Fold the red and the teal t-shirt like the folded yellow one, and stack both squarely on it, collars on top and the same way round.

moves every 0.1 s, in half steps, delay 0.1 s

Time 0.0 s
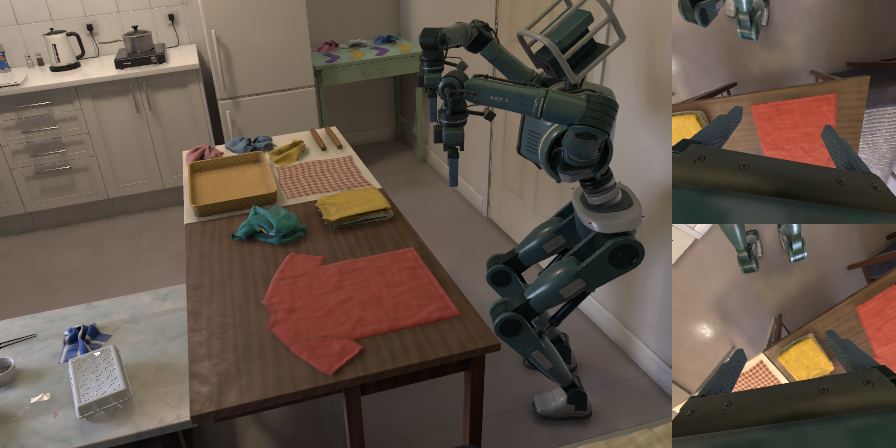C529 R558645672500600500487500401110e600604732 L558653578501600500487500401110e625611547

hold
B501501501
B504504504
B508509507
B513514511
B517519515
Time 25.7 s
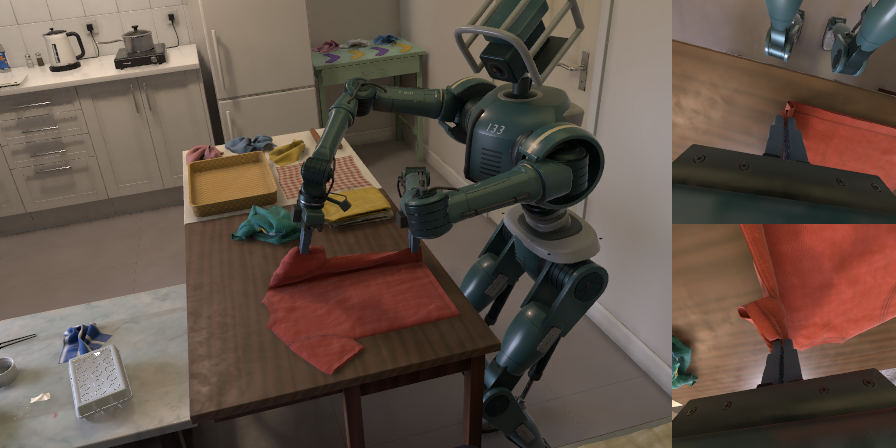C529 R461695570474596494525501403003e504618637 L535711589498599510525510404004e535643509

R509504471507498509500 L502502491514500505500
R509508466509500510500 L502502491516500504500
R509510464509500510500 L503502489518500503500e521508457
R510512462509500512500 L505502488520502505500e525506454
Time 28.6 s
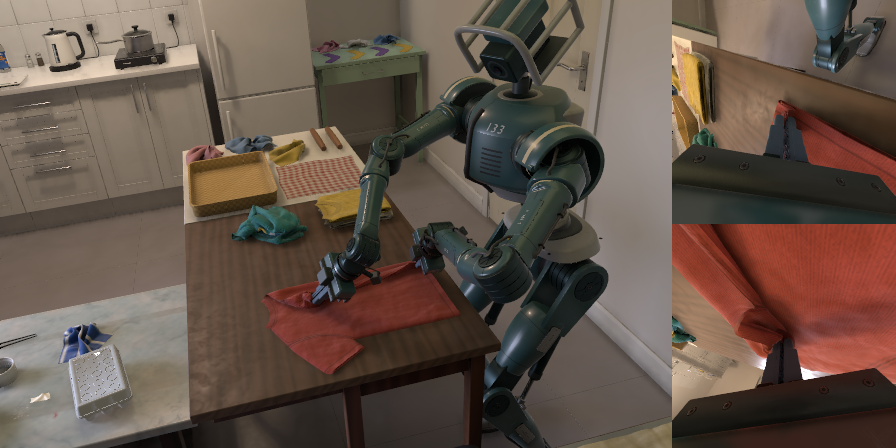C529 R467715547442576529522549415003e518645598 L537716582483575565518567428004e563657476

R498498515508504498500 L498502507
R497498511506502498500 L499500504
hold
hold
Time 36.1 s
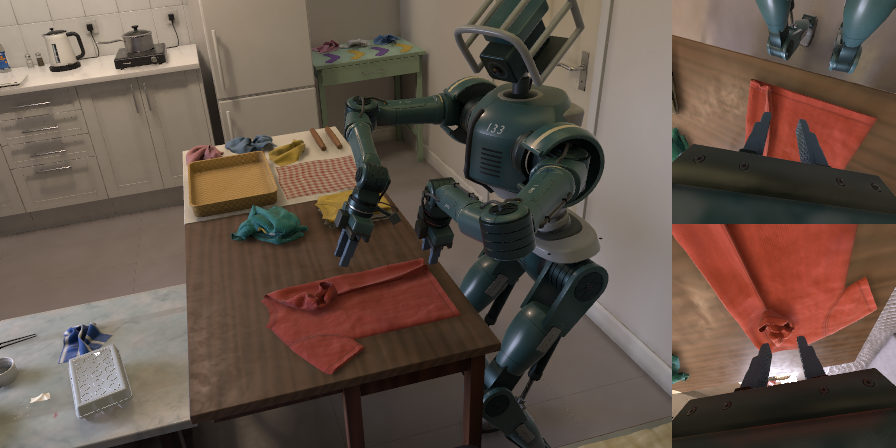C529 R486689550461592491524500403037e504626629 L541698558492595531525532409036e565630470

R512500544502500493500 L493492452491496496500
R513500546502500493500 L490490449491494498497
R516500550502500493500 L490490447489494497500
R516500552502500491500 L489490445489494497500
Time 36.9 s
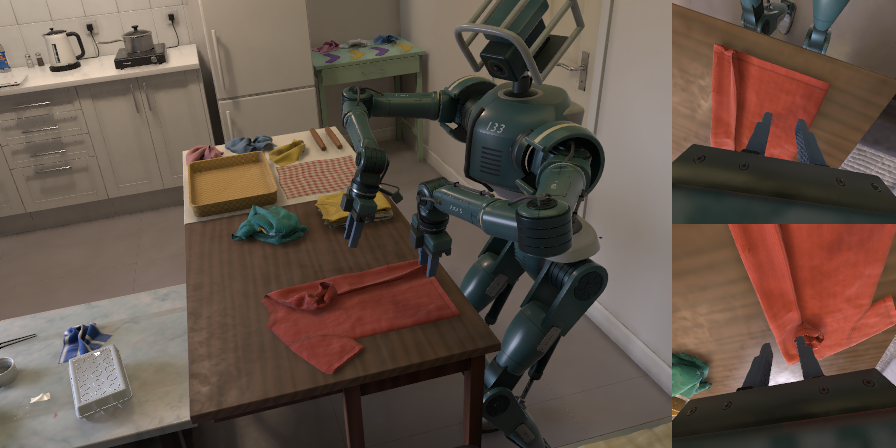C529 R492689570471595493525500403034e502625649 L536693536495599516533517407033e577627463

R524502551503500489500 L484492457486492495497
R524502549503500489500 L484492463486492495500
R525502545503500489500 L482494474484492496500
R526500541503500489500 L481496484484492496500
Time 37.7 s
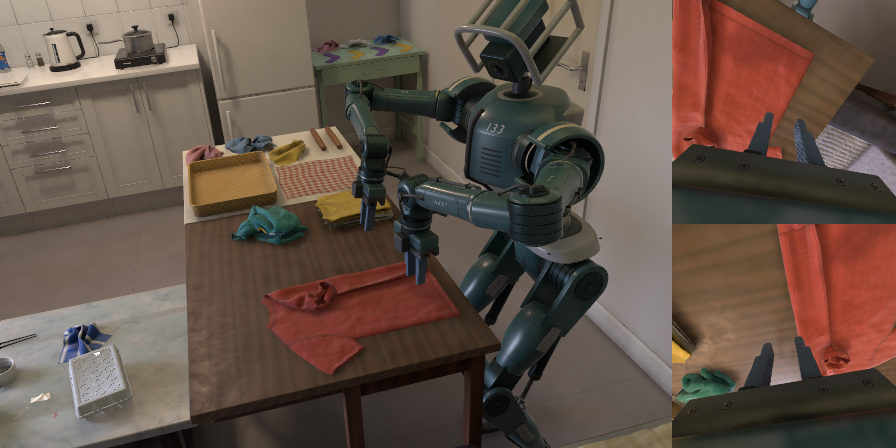C529 R504689589485599496525499403031e505626666 L527691527498600499547500412030e570622468

R542506532502500493500 L431500515495480505500
R545508529504500493500 L422500519497480505500
R547508527504500491500 L417500521497480505500
R546510523502500491500 L413500522496480507500
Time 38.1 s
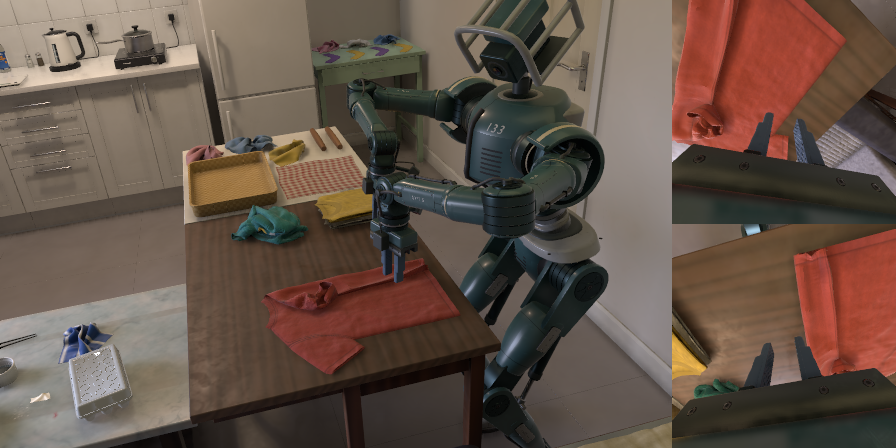C529 R513690595491600497525500403031e506627671 L512691530495600496560499420030e559622476

R543510519502500491500 L411498524496480507500e444494555
R540510516502500491500 L416500525498482507497
R536510509502500491500 L422500526498482507500
R532512504502500493500 L432500525497480505500
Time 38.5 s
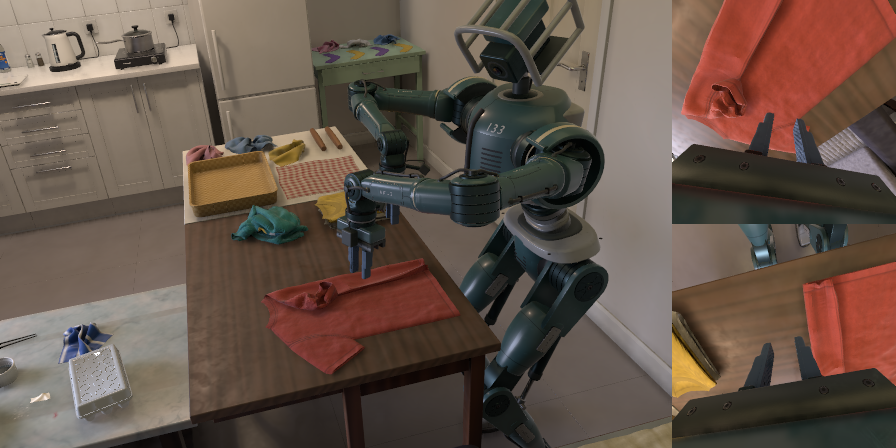C529 R522693599497600498525499403031e507629672 L494691535492599492571500429027e547622487

R527514501503500495500 L440502531499478502500
R522514498 L446504538504480499500
R521514494 L451508549508480498500
R518516491 L455512556508480498500
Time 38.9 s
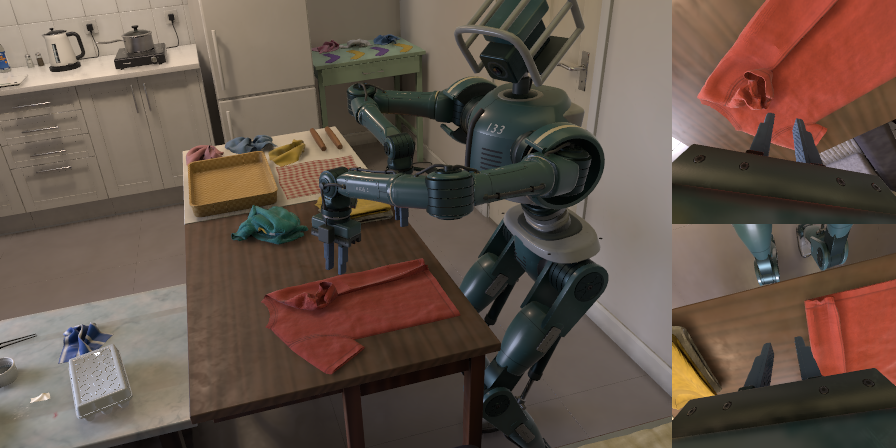C529 R527695599500600500525500403031e506631670 L481692543493599492581500441027e539625499

R516518491 L459516561507480496500e468518571
R514520490 L463518560507480496500e472516572
R512522491 L468522557506480498500
R511522489 L472524549506482498497
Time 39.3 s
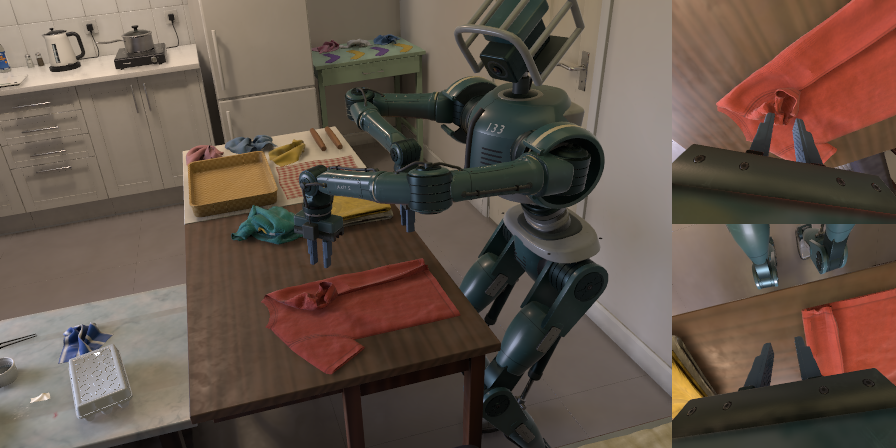C529 R531699597499600500525500403031e504633666 L473696555497600496589500454027e533630515

R511522489 L480522539506484498500
R509522489 L486524531506486498500
R509524489 L490528524504492499500
R507528488 L490532517
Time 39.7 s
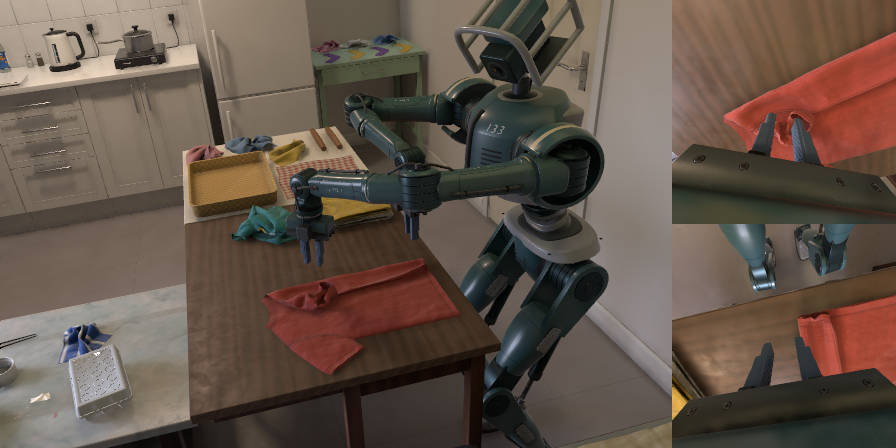C529 R533704595499600500525500403031e503637662 L469701563499600500593500464024e531635524

R506530486 L493536512
R506530484 L494540510
R504530484 L496542507
R503530487e499512480 L496540507
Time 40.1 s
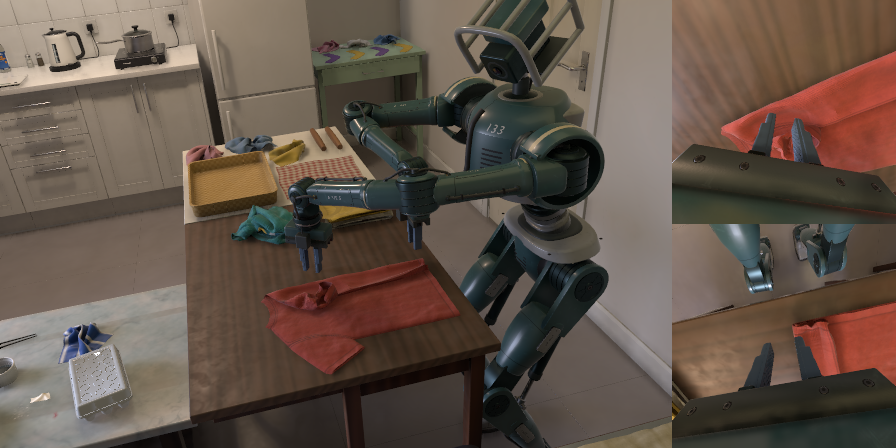C529 R534711592500600500525500403031e503641657 L467709566500600500594500465024e531640529

R503528487 L497538505
R503524489 L499532504
R502514493 L500520500
L500506500
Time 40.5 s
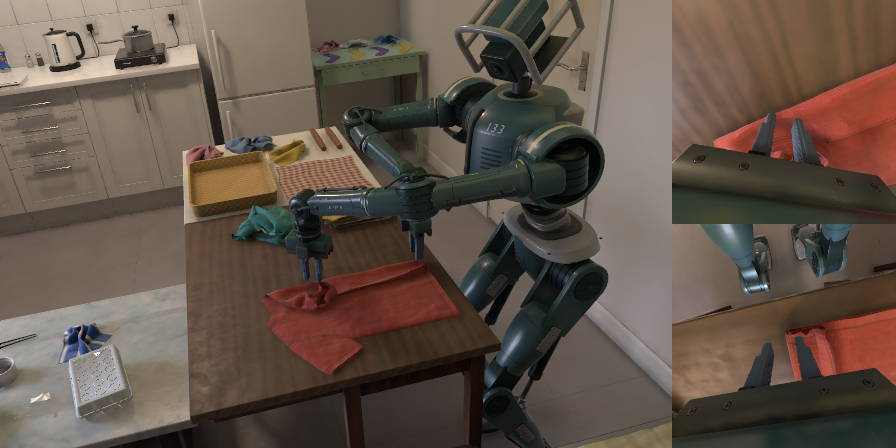C529 R535716589500600500525500403031e503643654 L467716567500600500593500465024e531644531

hold
hold
R501500496 L502500493
R504502491 L505500488
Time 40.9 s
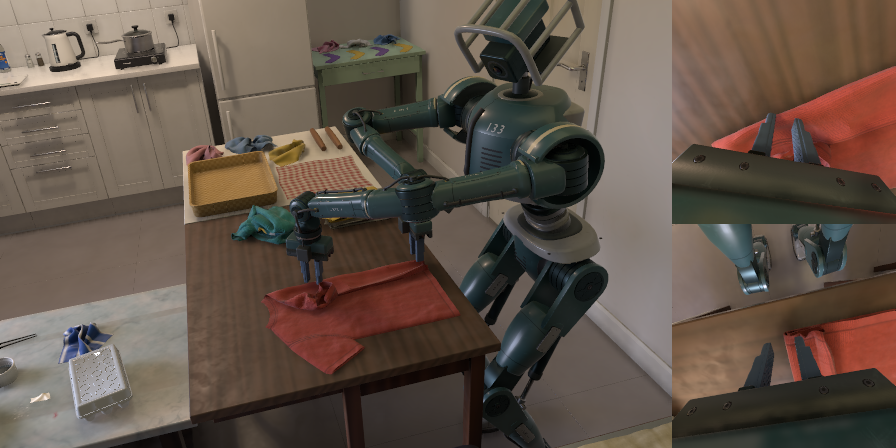C529 R535716589499600500525500403031e503643654 L467716567499600500593501464024e531644531

R505502486 L508502483
R504502484 L508502483
R503502482 L509502479
R505502482 L510500476
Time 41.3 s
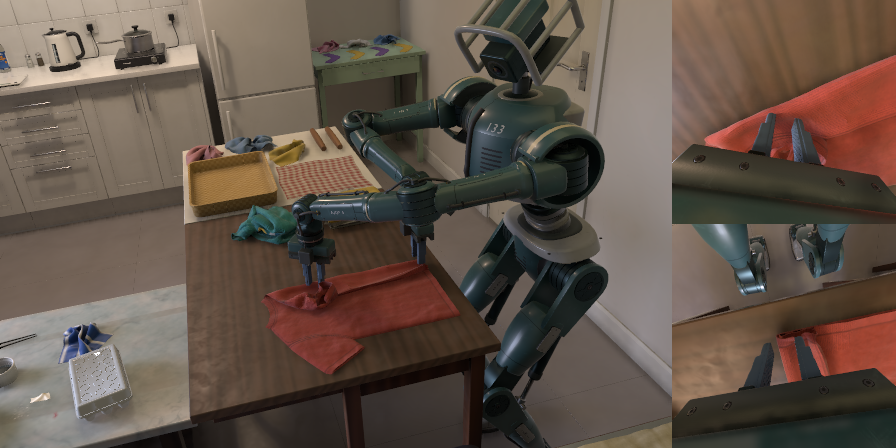C529 R536717586499600500525500403031e502644650 L469717563499600500593501464024e532644525

R507502479 L510502475e501490473
R507502479 L512502476
R506502478 L511502472
R506502478 L512502470
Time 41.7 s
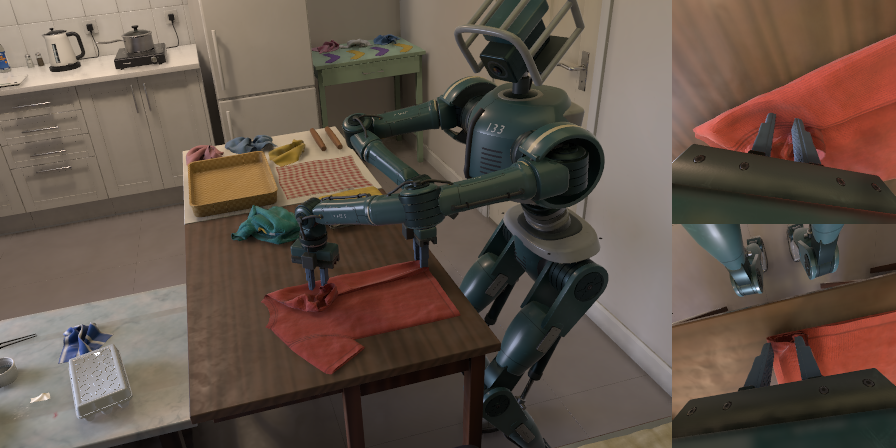C529 R537717581499600500525500403031e502645645 L471717558499600500593501464024e532642518

R506500476 L514502467
R506500478 L516502467
R506502476 L516502467
R506502476 L515500465
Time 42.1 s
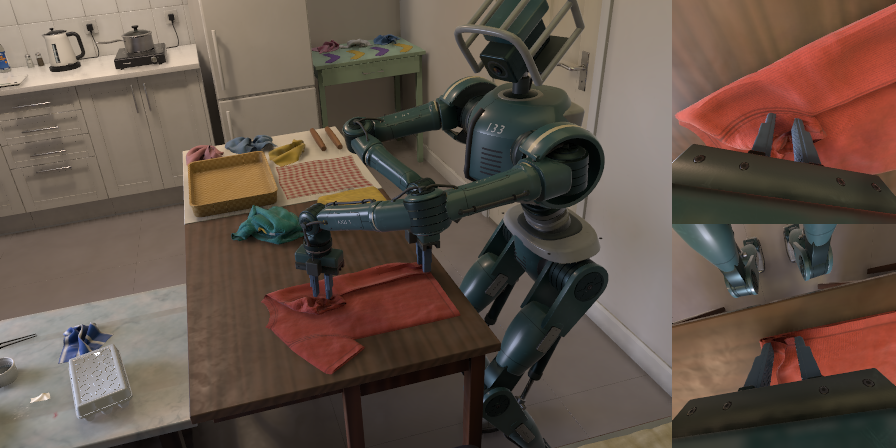C529 R539718575499600500525500403031e503646640 L475718550499600500594501465024e535641510

R508500475 L515500463
R508500475 L517502462
R506500476 L517502464
R506502476 L515502465e512490470
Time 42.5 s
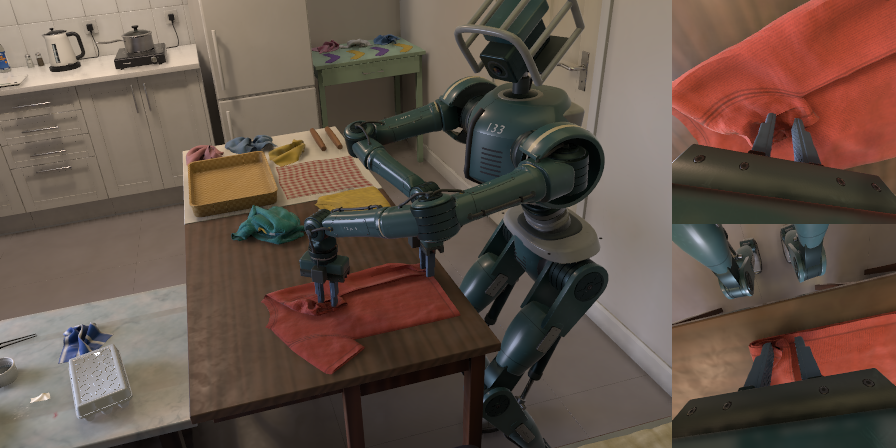C529 R540718571499600500525500403031e503647634 L478718543499600500594501465024e538641502

R506502476 L513500465
R506500476 L513500465
R506500478 L512500468
R506500478 L510500470500500500503
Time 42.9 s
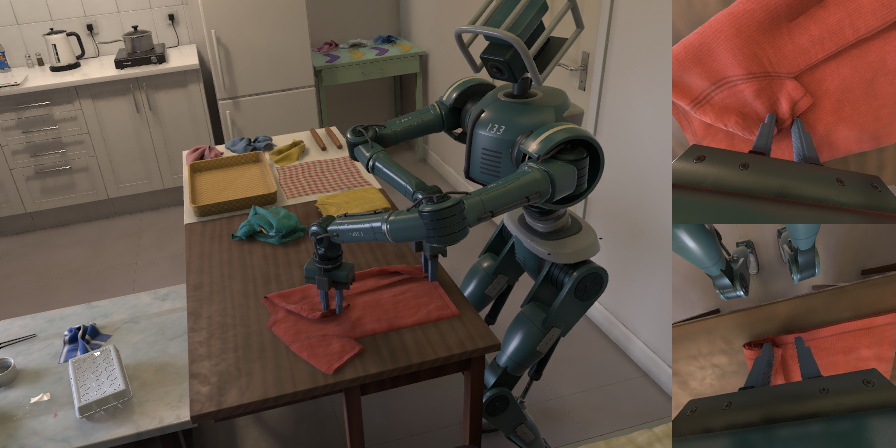C529 R541718566499600500525500403031e505648629 L481718535499600500594501465024e541639496

R506498478 L509498473500504500500
R506492478 L508494475499508498500
R505486480 L506486478499512498500
R503482481 L505482480500512500500
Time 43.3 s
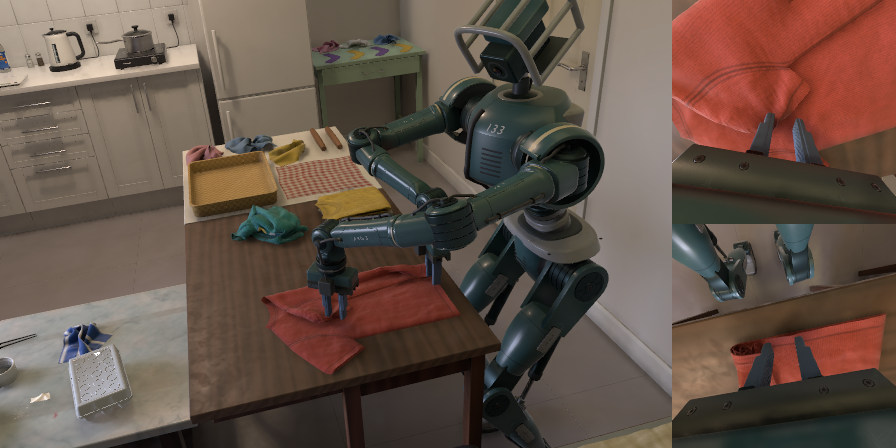C529 R542716561499600500525500403031e506648625 L482716530500600500592500460027e543638492

R503480482 L503480482500510500500
R506478484 L504478484500510500503
R504478484 L505478486500510500500
R502480485 L505478486500508500500
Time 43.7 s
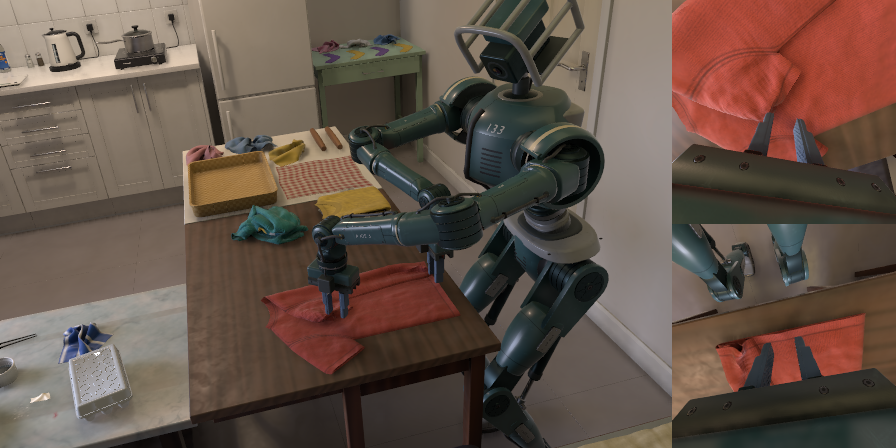C529 R543712557499600500525500403031e506645621 L483712527499600500588501453030e545636489

R503482487 L503482487499506498500
R504484491 L502486491499506498500
R501490496 L501492496
R499498498 L499496498
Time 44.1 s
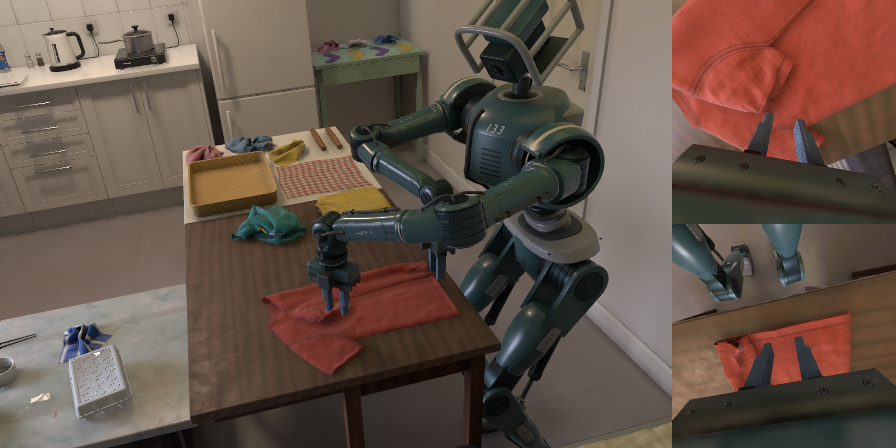C529 R544709555499600500525500403031e507644620 L484709525500600500586500449030e546635488

hold
hold
R501500502500506500503 L499500502500498500503
R499498502500514500505 L497500505502494501506
R497498503500518500500 L496498507504492501500e496496501
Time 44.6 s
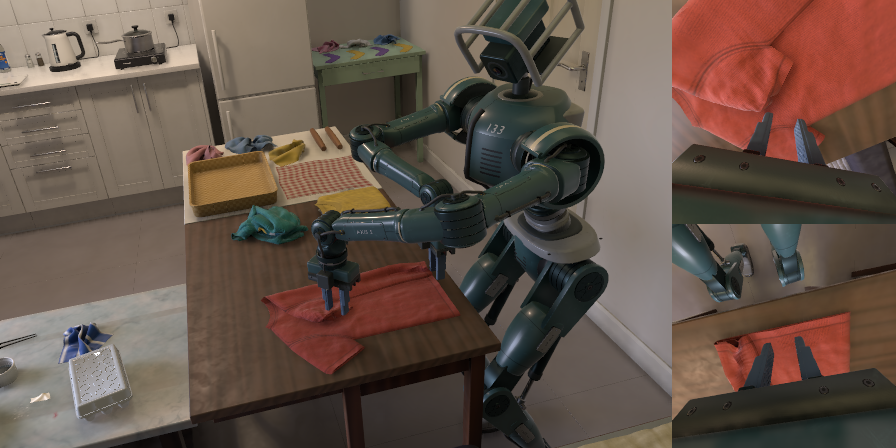C529 R544709555499600500522500402035e507644620 L483708525500600500587500450036e546635488

R497498503499520498505 L496498507504490499504
R495498505499522498500 L492498510504488499500
R495498505500524500504 L493500512504488499505
R493498506500526500500 L491498513504488501500
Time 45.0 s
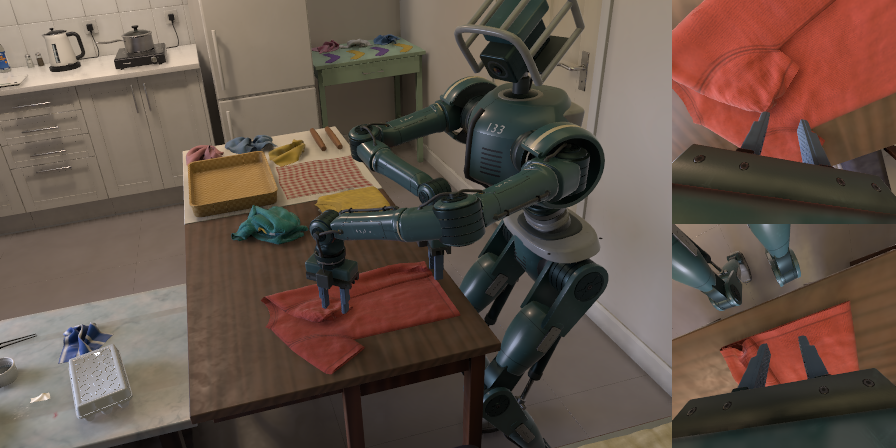C529 R543708556500600499506499400044e506644621 L482708527500600503590501457044e545635489

R493498506500528500506 L491498513504486501505
R492498508500530500500 L490498515506484500500
R490498509500532500506 L490500515506484500506
R489500507500532500500 L488500518506484500500
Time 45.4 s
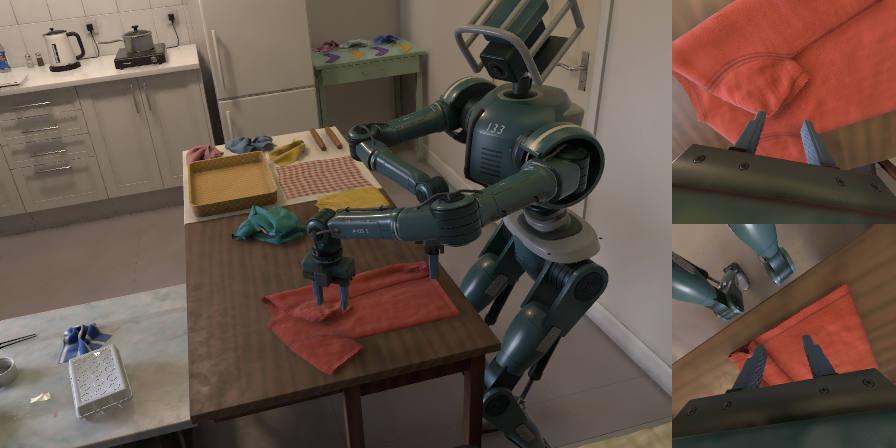C529 R541708558500600499485499401055e505645624 L480708530500600507594503467055e544635490

R488500508502534499506 L486498518506484498506
R486498510502536499500 L485498521506484498500
R485498512500536500506 L485498521506482500506
R487500512500536500500 L485500523506482500500
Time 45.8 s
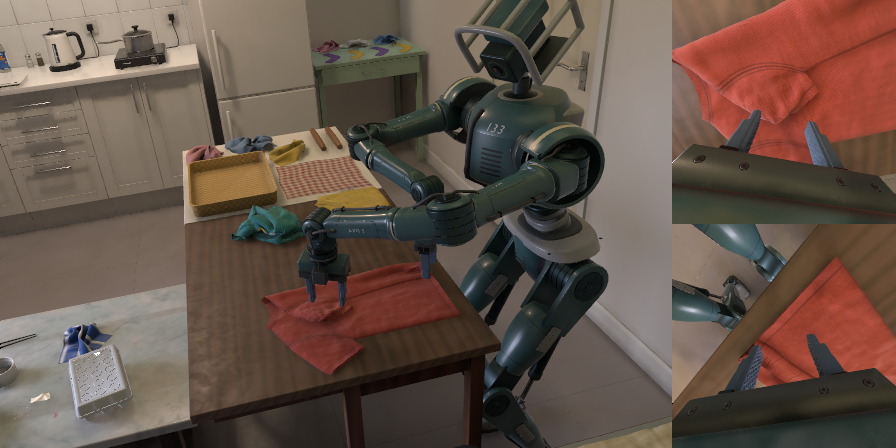C529 R539707560500600500460500408067e505645627 L477708534499599511598503479067e542637493

R486500510500536500506 L485500523506482500506
R484500511500536500500 L484500523506482500500
R485500512500536500506 L482500524506482500506
R485500512500536500500 L484500523506482500500e490496517
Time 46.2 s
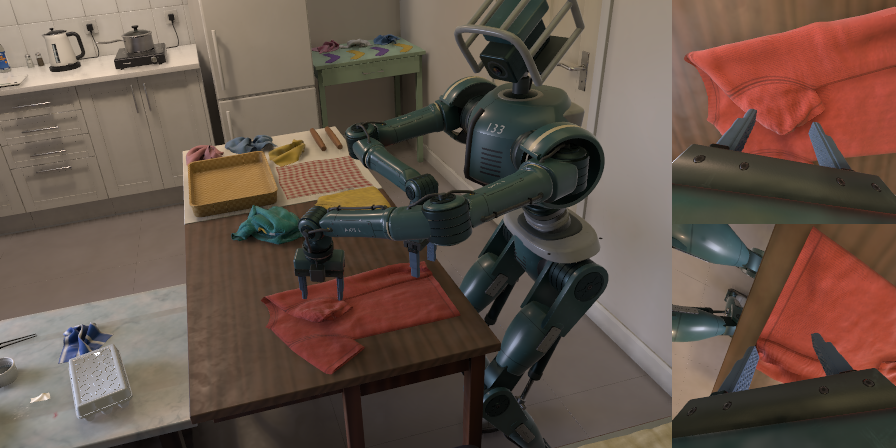C529 R535707562500600500437500422079e504646631 L474707539497599515600504493078e540638497

R484500511500534500505 L484500523506484500505e490500517
R484500511500534500500 L484498523506484500500e490504517
R484502511500532500500 L485502523506484500500e492510515
R484506511500530500500 L484506523508484500500e492510517
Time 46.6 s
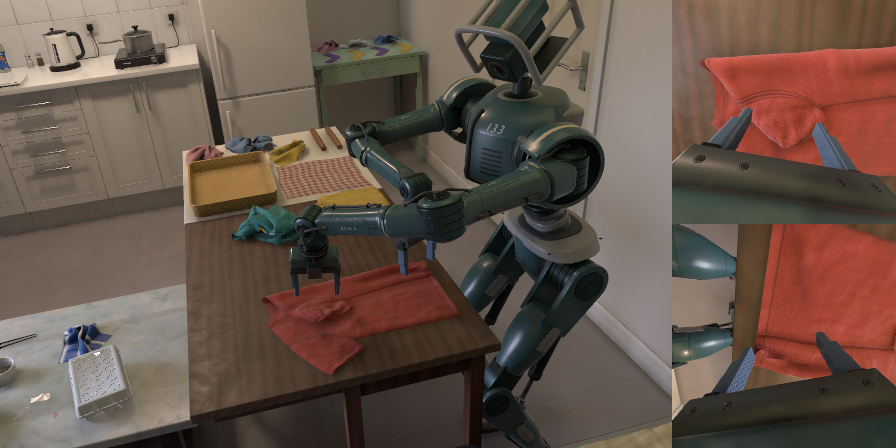C529 R532707565500600499419499441086e503647634 L470707544495598519600504505085e538639500

R485514512502530499503 L485514521512486499503e495514514
R484522511502528499500 L485522521512488499500
R484526509500526500500 L485526521510488499500
R484526509498522501500 L487526520510488499500
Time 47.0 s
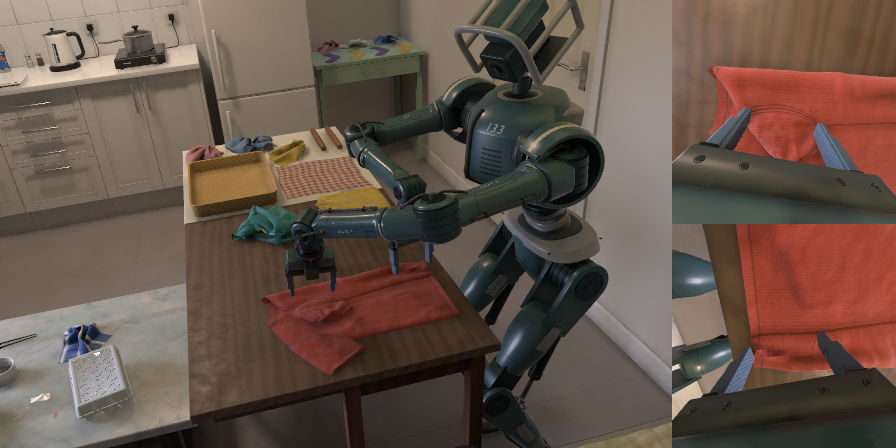C529 R529711567500600500409500459089e503649637 L467711548494596526599502516088e537643504

R486526510500520500500 L486526518508490500500
R488522509500518500500 L487524514508492500500
R489518507500514500500 L491520513506494500503
R495512504500508500500 L496510507
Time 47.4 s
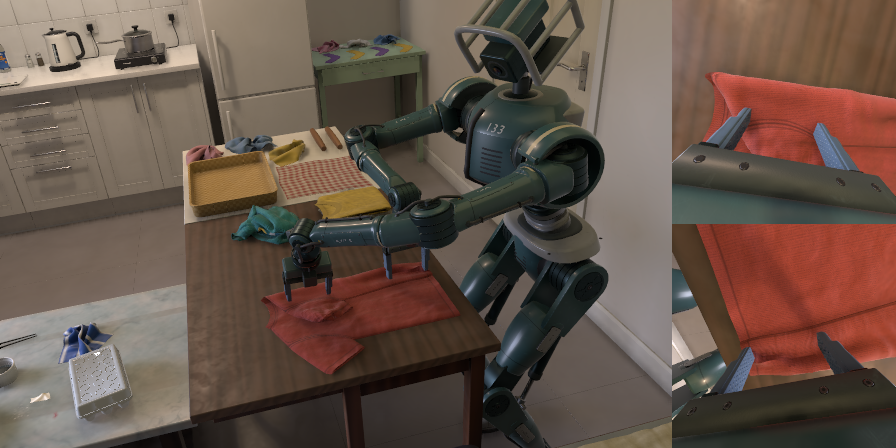C529 R526716569500600500404500473089e504652640 L464716552492594532597500523088e536647507

hold
hold
L500500500500498500500
hold
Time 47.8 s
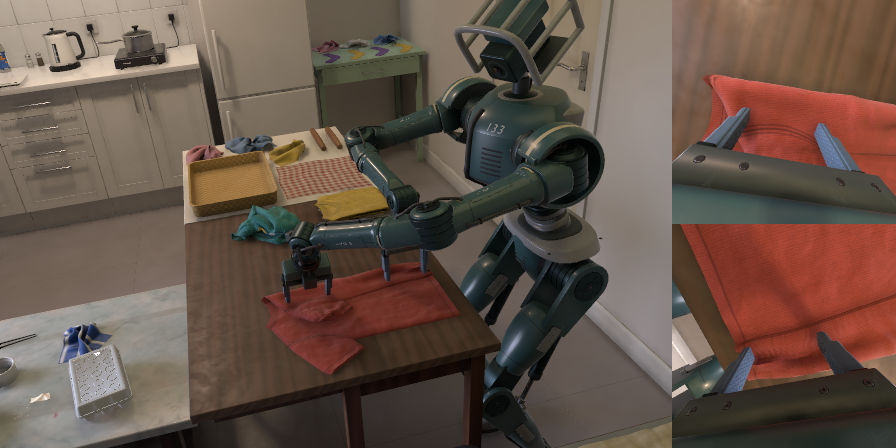C529 R525717569500600500403500476089e504652640 L464717553492594533597500524091e536647508

hold
R500502500 L499502498
R499504498 L499504498
R499508498 L498504501
R500508500 L498504501
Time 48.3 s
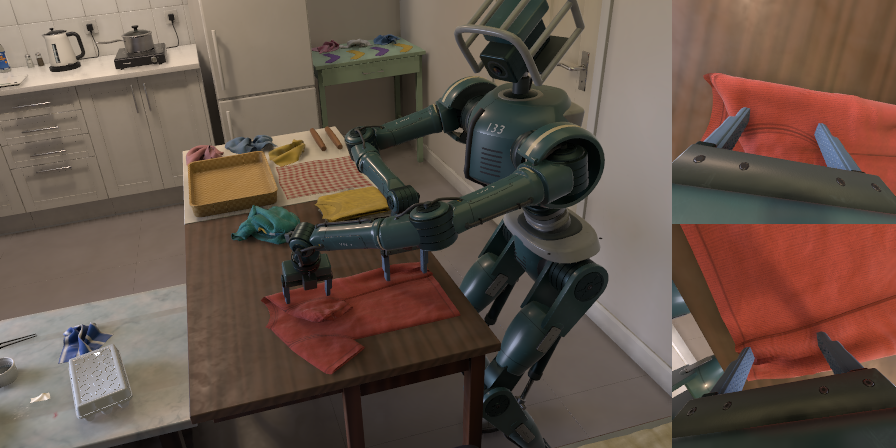C529 R525718569500600500403500475089e504653640 L464718553492594533597500525091e536648508

hold
hold
L500500500500502500497
hold
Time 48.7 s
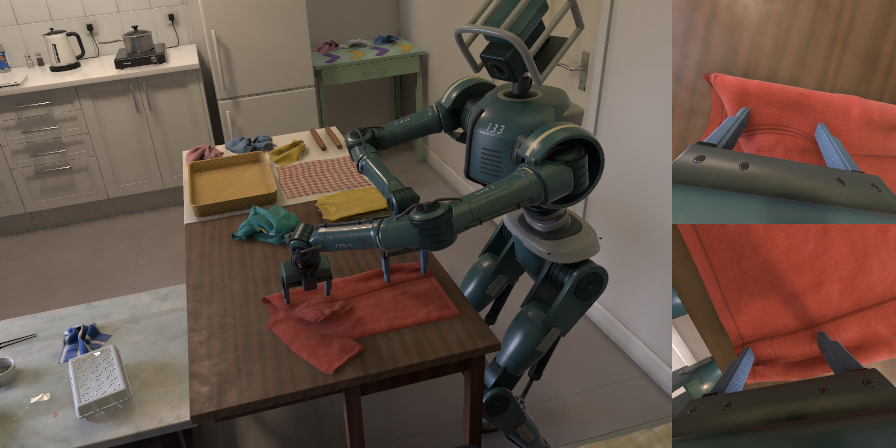C529 R525718569500600500403500475089e504653640 L464718552492594533597500525091e536648508

hold
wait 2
L500502500
R500502500 L500502500500500500503
R500504500 L501504502
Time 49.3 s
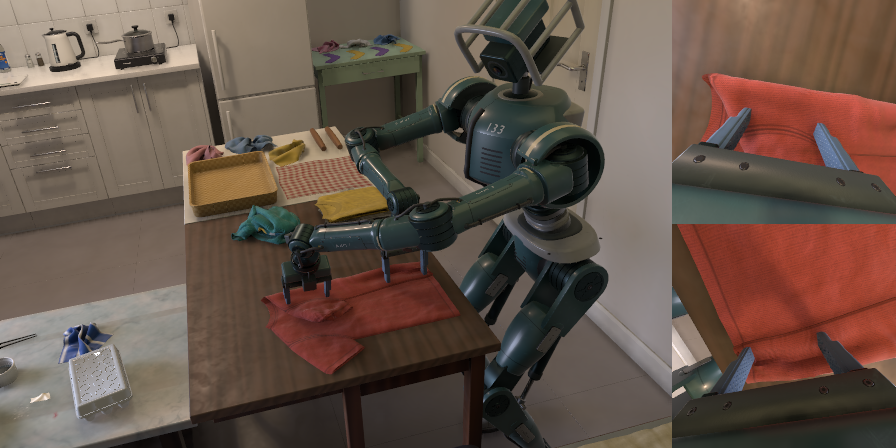C529 R525719569500600500403500475089e504653640 L464718553492594533597500524091e536648508

R500504500 L501504502500500500497
L501504502
R499502502 L499502504
R499502504 L500500506
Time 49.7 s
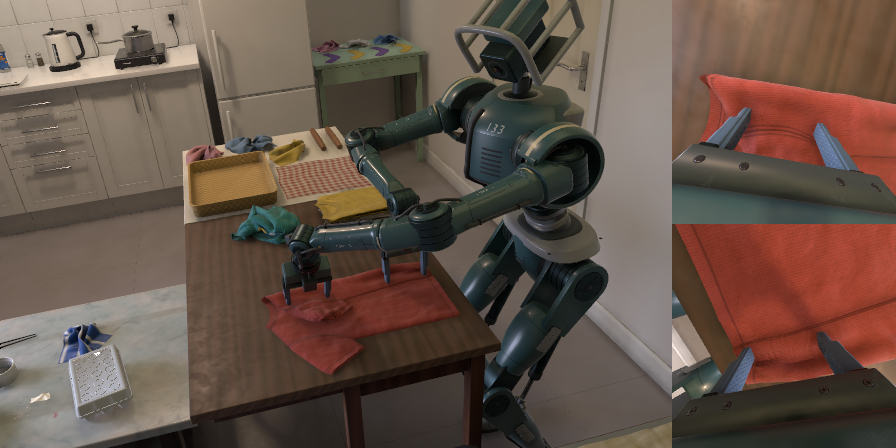C529 R525719569500600500403500475089e504653640 L464719553492594533597500524088e536649509

R498502507 L500500506
R498500507 L498500509
R498500509 L497500511
R497500511 L497500511500498500503
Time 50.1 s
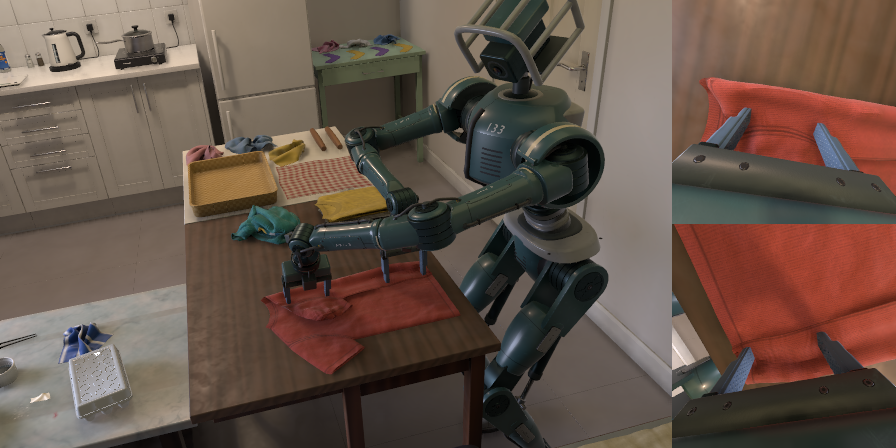C529 R525719571500600500403500475089e504653642 L463719555492594533597500524088e536649510

R495500514 L497500511500500500503
R495500514 L497500513500500500497
R497500511 L497500513
R498500509 L496500509
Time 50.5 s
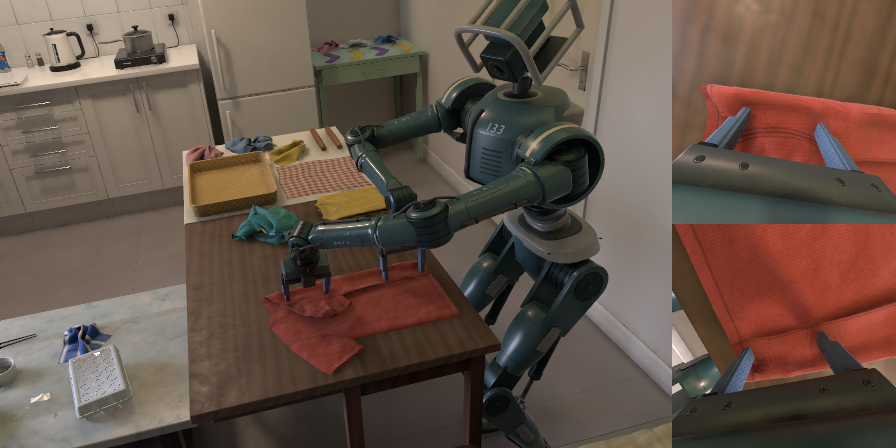C529 R524719573500600500403500475089e504653645 L463719558492594533597500524088e535649513

R498500509 L496500507
hold
L501500502
hold
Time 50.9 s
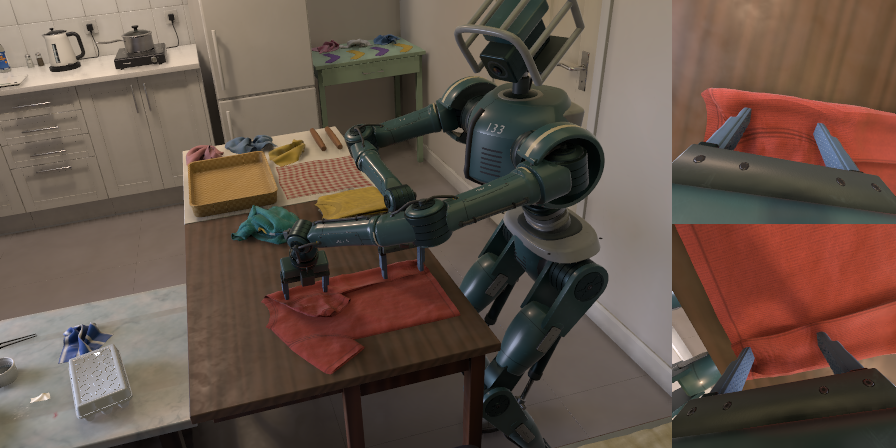C529 R524719575500600500403500475089e504653646 L462719559492594533597500524088e535649514

L500500500501500502503
L500500500500500500503
L500500500500500500500
L500500500500500500497
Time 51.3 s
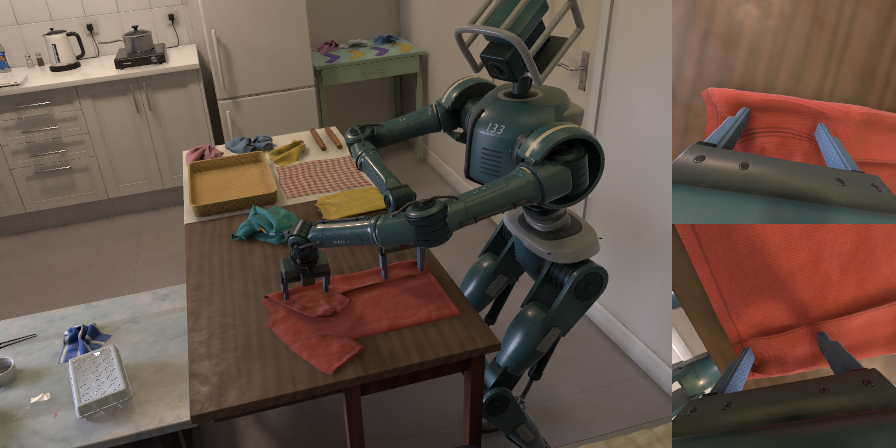C529 R524719575500600500403500475089e504653646 L462719559492594533597500524091e535649514

L500502500
hold
hold
hold
R499500502 L499500504
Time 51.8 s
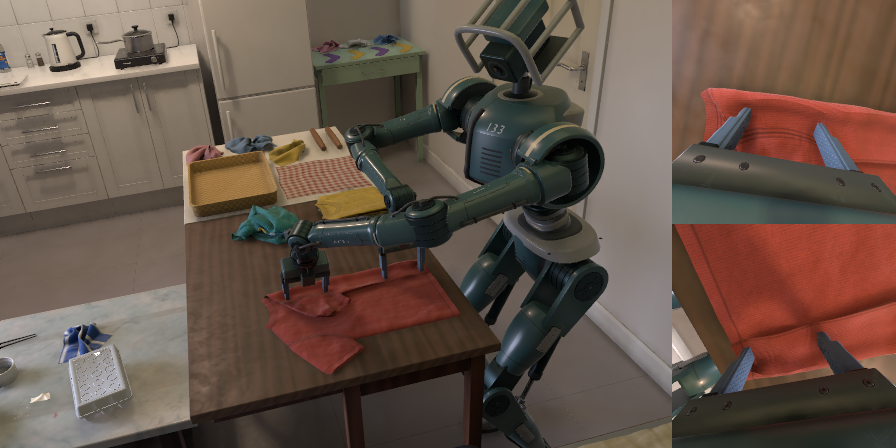C529 R524719575500600500403500475089e504653646 L462719559492594533597500524088e535649514

L498500509500500500503
R499500504 L497500513
R499500504 L495500514
R499502504 L494500516500500500497
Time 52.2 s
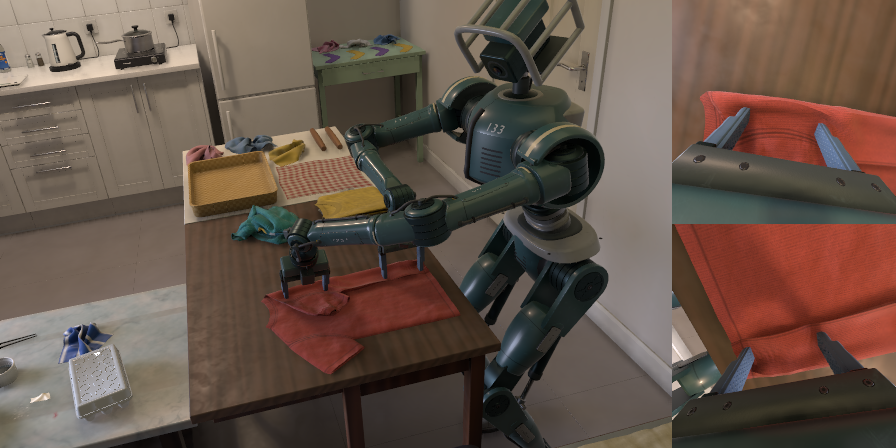C529 R524719575500600500403500475089e504653647 L462719561492594533597500524091e534649516

R499502504 L496500516
R499500504 L497500513
R499500504 L496500509
L498500507
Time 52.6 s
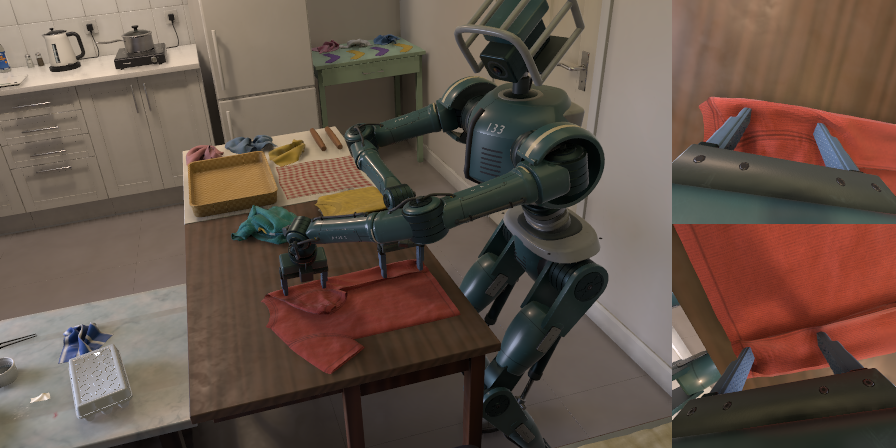C529 R524719576500600500403500475089e504653648 L461719564492594533597500524088e534650519

hold
L500500500500500500503
hold
L500500500500500500497
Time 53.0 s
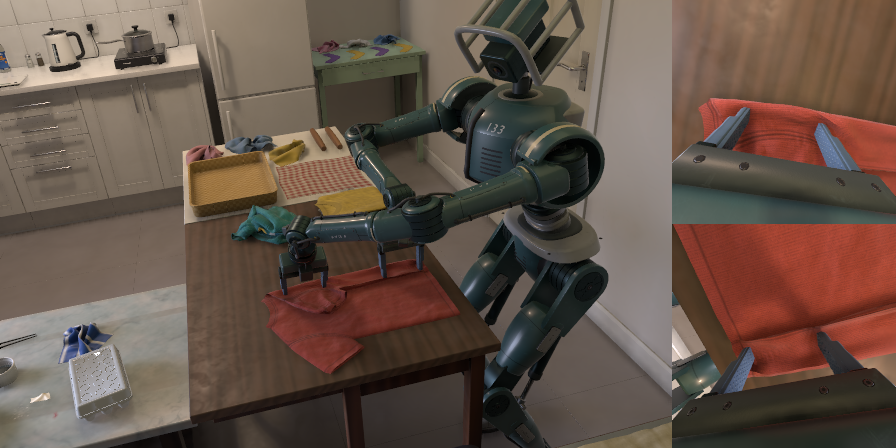C529 R524719576500600500403500475089e504653648 L461719564492594533597500524091e533650519

hold
hold
hold
R500486500 L500484500
R500470500 L500470500
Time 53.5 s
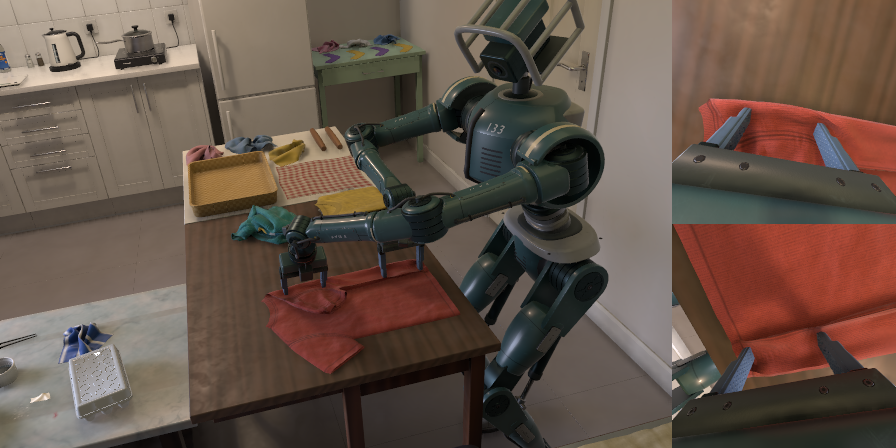C529 R524718576500600500403500475089e504652648 L461718564492594533597500524088e533649519

R499460498 L501460498500500500503
R499462498 L503460497e500470484
R501468498500496500500 L503462497498504501497
R503474497500488500494 L507470494496508501492
